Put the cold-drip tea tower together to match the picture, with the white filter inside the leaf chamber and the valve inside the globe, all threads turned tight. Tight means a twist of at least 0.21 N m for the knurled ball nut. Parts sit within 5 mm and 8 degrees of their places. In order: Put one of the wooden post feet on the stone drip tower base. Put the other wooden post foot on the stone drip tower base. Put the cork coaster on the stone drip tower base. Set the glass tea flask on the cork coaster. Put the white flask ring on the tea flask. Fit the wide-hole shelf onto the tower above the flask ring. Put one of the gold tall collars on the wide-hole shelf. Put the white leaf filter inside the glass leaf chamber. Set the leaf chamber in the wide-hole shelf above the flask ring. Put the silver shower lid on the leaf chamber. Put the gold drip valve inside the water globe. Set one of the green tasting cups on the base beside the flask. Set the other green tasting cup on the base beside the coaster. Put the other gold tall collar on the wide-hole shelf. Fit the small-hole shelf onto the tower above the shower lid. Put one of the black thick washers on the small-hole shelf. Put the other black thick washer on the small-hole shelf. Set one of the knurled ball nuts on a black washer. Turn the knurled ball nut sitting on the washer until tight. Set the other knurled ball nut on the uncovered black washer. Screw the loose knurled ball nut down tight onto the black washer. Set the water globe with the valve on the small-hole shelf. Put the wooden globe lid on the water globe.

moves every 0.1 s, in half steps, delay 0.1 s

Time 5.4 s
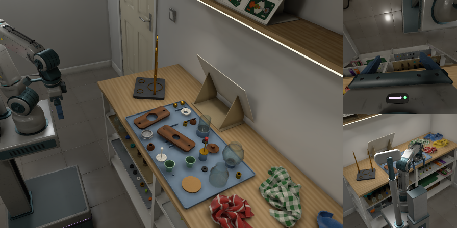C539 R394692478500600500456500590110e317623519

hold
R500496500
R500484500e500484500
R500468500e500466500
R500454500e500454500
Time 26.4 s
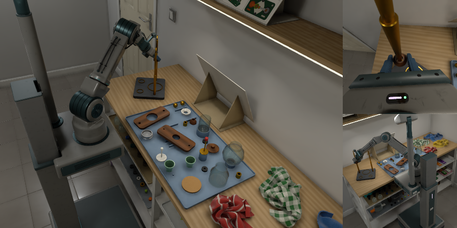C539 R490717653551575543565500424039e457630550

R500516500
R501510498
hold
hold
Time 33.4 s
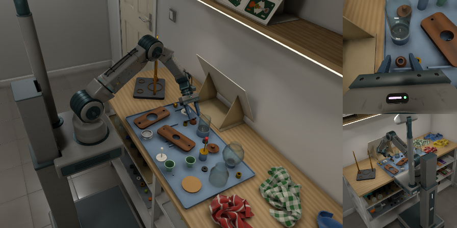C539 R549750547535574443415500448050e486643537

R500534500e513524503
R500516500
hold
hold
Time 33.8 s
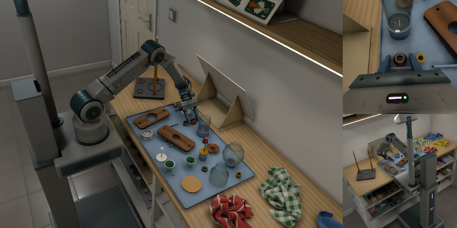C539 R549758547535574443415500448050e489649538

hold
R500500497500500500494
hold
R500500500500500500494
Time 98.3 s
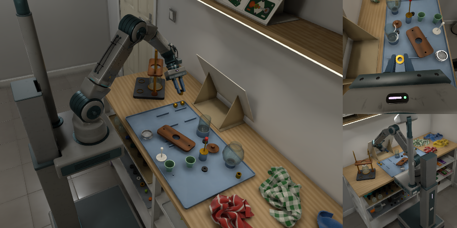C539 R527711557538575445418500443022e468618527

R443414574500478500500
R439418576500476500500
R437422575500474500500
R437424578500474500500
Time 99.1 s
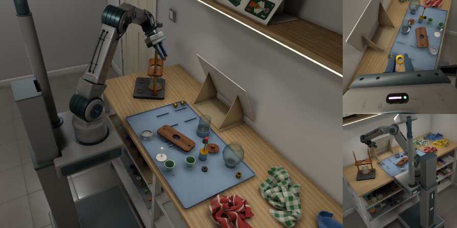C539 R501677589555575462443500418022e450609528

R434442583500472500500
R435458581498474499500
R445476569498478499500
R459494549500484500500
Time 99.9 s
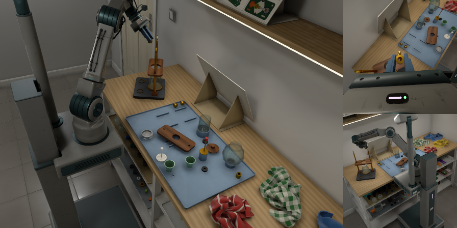C539 R482666611563575478467500406022e442612537

R500500500
hold
hold
hold
hold
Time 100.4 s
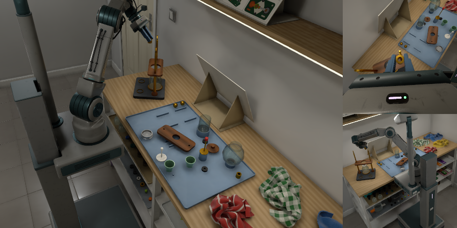C539 R482667612563575478467500406022e442613537

hold
R514502495
R529508489
R542516485
R543520483
R530522488e519502492
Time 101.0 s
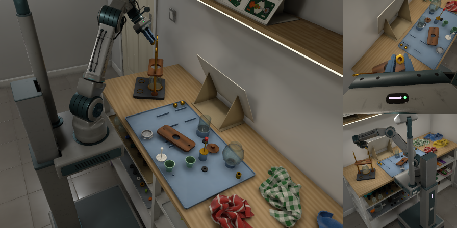C539 R487668610563575478466500406022e444612536

R514522495
R503524500
R500526500
R498530499
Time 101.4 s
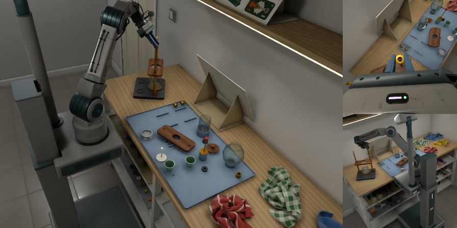C539 R491673609563575478467500406022e447613535

R500530500
R500526500
R500518500
R501510498
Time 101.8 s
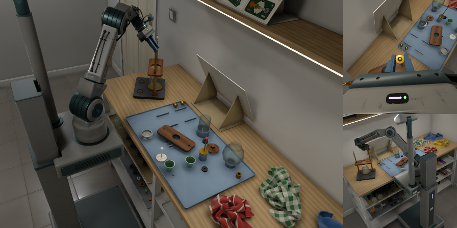C539 R491679609563575478467500406022e447614536

hold
R500500500
hold
R498502499
R500516500
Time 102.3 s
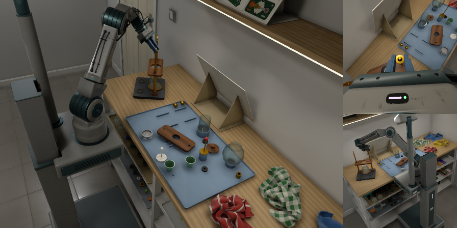C539 R491680609563575478466500406022e448614537

R500536500
R500566500
R500590500
R500602500
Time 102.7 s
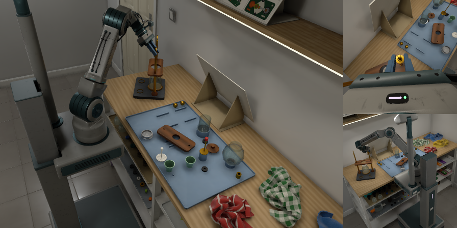C539 R491688609563575477466500406022e448616538

R500602500
R500584500
R500562500
R500538500
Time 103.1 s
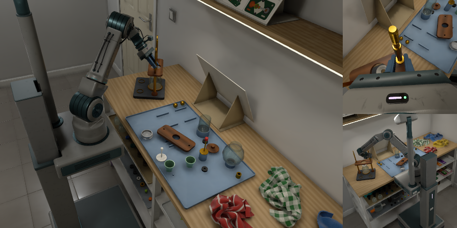C539 R491708609563574477466500406022e451622545

R500524500
R500510500
hold
hold
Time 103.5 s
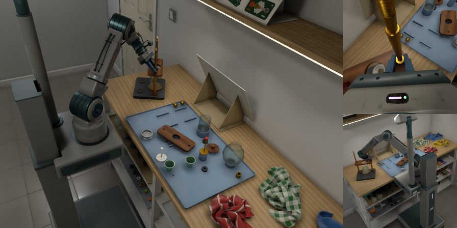C539 R491714609563575478466500406022e451624547

R500500500500500497512
hold
R500500500500500500500
hold
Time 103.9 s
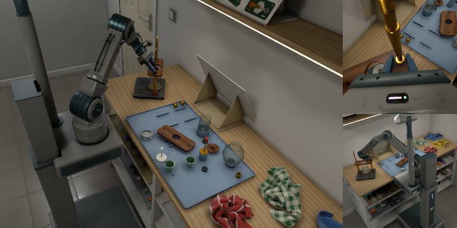C539 R491714609564574477467500406034e451624547

R494492501
R485482503
R471466508
R457448510
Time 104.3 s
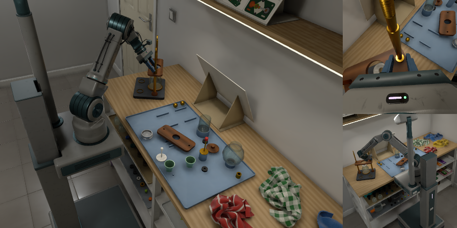C539 R489712609563574478466500406034e451623546

R458452508
R478474503
hold
R503500500
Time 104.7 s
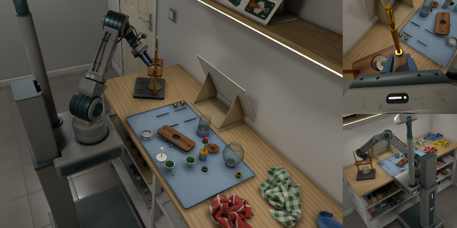C539 R483704611563574478467500406034e447621545

hold
hold
R498496473502504504488
R497492445503508510500
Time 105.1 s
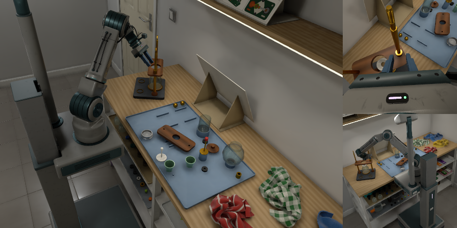C539 R483704610563574478466500406034e447621545

R506496411506510515500
R516508391508512516500
R521516377508514519500
R521516375508514519500
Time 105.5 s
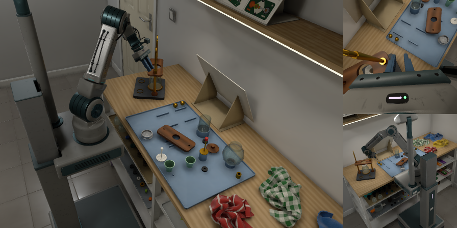C539 R485705591554581477459500409022e448612533

R521514375509514517500
R521516375508516516500
R520516376509516517500
R521516377509514517500
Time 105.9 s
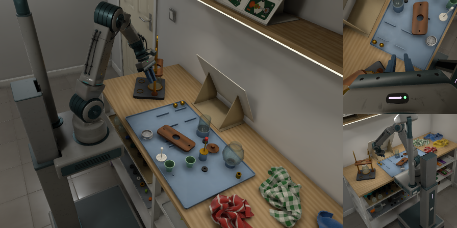C539 R489708565540588477450500414022e446602515

R521514375509514517500
R521516375509514517500
R521516377511514516500
R521516377511516516500
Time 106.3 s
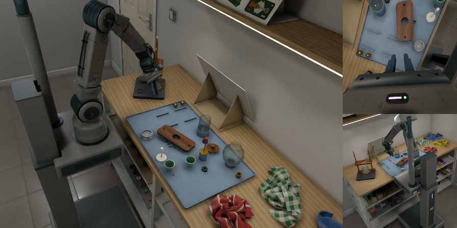C539 R494711540527594481441500419022e441597500

R520516376512516517500
R521516377513514515500
R521520377512514514500
R521528380512514514500
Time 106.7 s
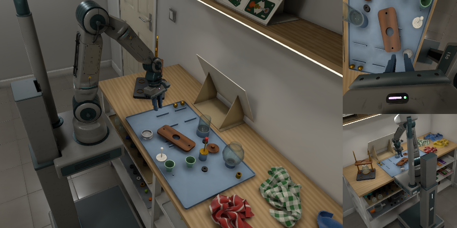C539 R499715514515598487433500426022e437595491

R520538382513512513500
R519546386513512513500
R518552395511512511500
R517556409508510509500
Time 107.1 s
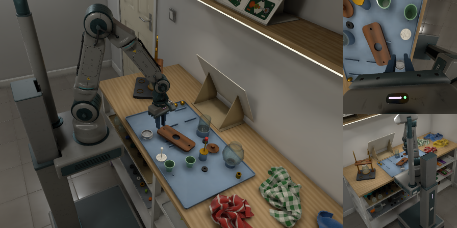C539 R503723490504600496426500433022e443596485

R513544434506506505500
R505530461505504504500
R502514484
hold
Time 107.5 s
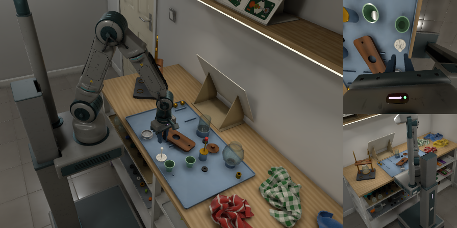C539 R505731478500600500423500436022e455599480

hold
hold
hold
R500516500
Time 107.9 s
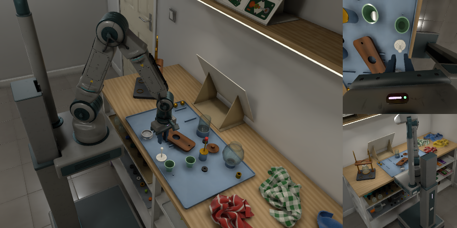C539 R505732478500600500423500436022e456600479

R500534500
R501552498
R501558498
R498550499
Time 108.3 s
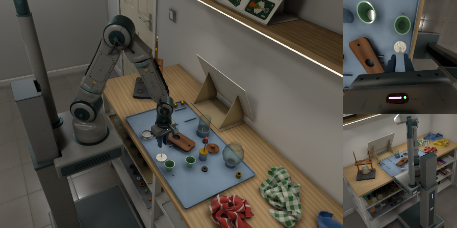C539 R505739478500600500423500436022e462602479

R497534500
R499516502
hold
hold
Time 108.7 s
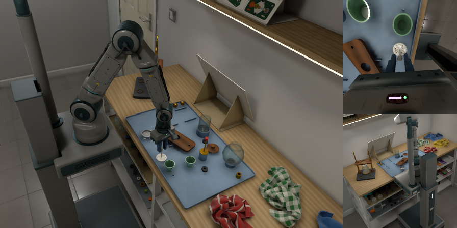C539 R505745478500600500423500436022e469606478

hold
R500500500500500500494
hold
R500500500500500500495
hold
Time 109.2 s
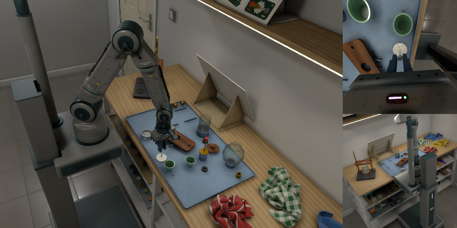C539 R505745478500600500423500436016e469606478

R500500500500500500496
hold
R500490500500500500496
R500472500500500500504
R505448506
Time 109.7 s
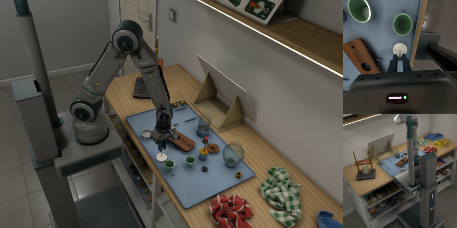C539 R505744478500600500423500436013e469606478

R512422517
R531414539
R554426567
R572440591
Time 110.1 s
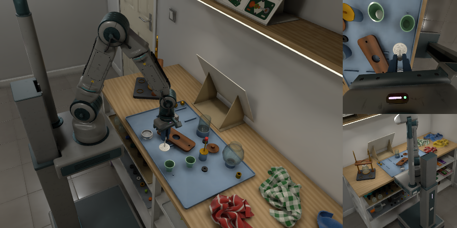C539 R509729483500600500423500436013e457600481

R580446599
R578446598500498500500
R577448600
R579450601
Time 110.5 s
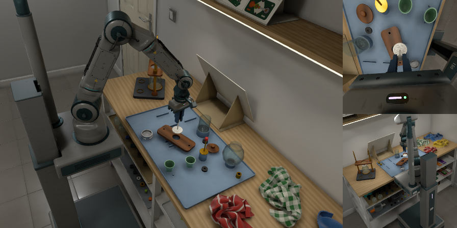C539 R525717504500600499424499436013e460601487

R580454602
R580464599
R578482598501498498500
R567498584
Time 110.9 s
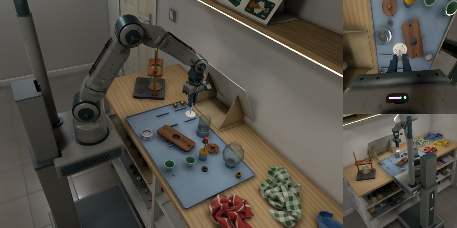C539 R541709525499600500424499435013e469607494

R549510561
R530516536
R515516519
R507510510
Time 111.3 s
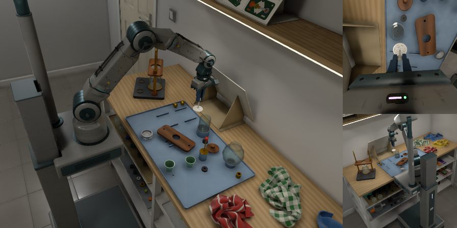C539 R551711536500600500424500435013e479614501

R504504505
hold
hold
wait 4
R509502489
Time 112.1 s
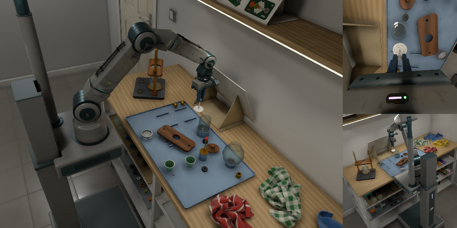C539 R551712537500600500424500435013e480616501

R517504478
R531510463
R538512454
R537516455
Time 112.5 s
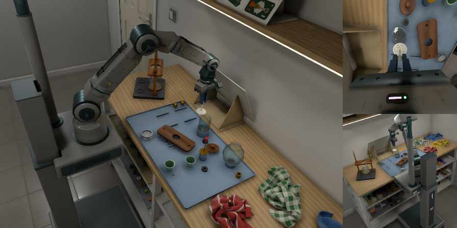C539 R556713532500600500424500435013e482617500

R528518466
R513520483
R505518494
R500516497
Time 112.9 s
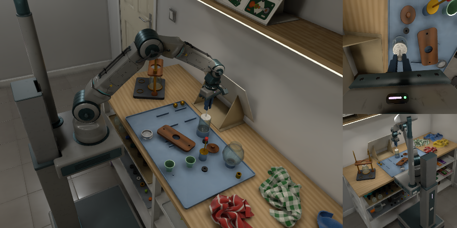C539 R561717526500600500424500435013e486620497

R500514500
R500510500
hold
hold
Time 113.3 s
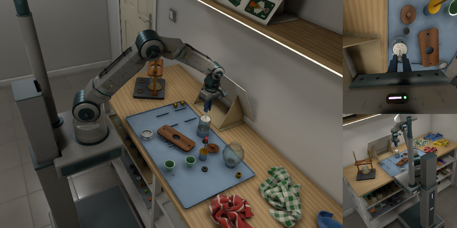C539 R561720526500600500424500435013e487621498

R500498500
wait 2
R500512500
R500526500
R500542500
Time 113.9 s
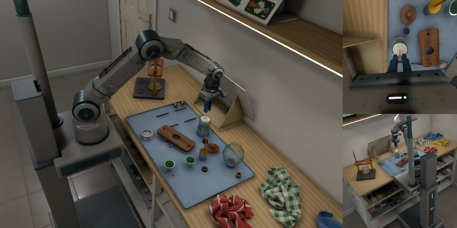C539 R561721526500600500424500435013e488621498

R500548500
R498554499
R500552500
R500546500
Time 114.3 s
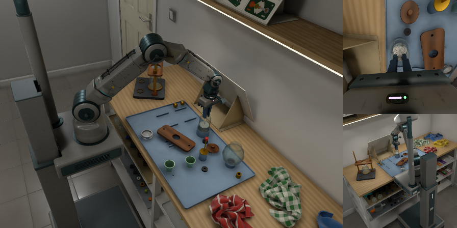C539 R561731526500600500424500435013e491625498

R500534500
R500526500
R500518500
hold
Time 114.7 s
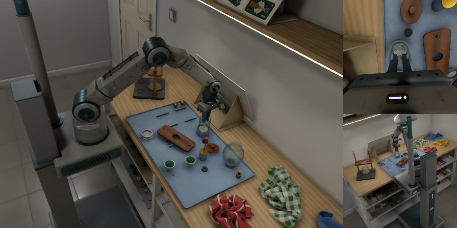C539 R561738526500600500424500435013e494628499

hold
hold
R500500500500500500510
R500500500500500500507
hold
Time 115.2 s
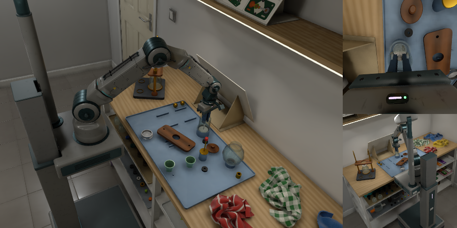C539 R561739526500600500424500435015e494629499

hold
R500492500
R500474500
R500454500
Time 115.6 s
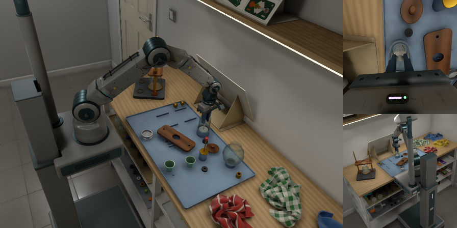C539 R561738526500600500424500435020e494629499

R500438500
R498434499497500498500
R501438498490500493500
R500456500489500491500
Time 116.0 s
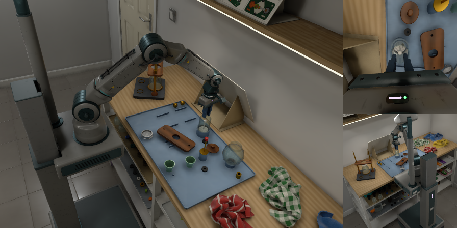C539 R561727526501600500424500435020e490624498

hold
hold
hold
hold
